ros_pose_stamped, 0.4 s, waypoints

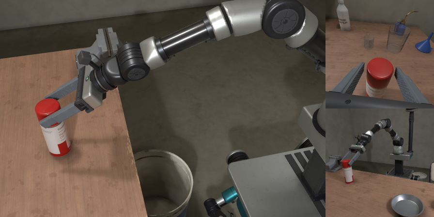R 856 -124 160, 84 -13 -53, -15 -99 0, 80. Camera 722 599 827, -17 -69 -70, -97 24 0
pose: {position: {x: 0.8560, y: -0.1242, z: 0.1603}, orientation: {x: 0.872, y: -0.066, z: 0.483, w: 0.036}}
gripper: {position: 0.0803}

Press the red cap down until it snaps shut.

pose: {position: {x: 0.8523, y: -0.1243, z: 0.1862}, orientation: {x: 0.873, y: -0.064, z: 0.483, w: 0.035}}
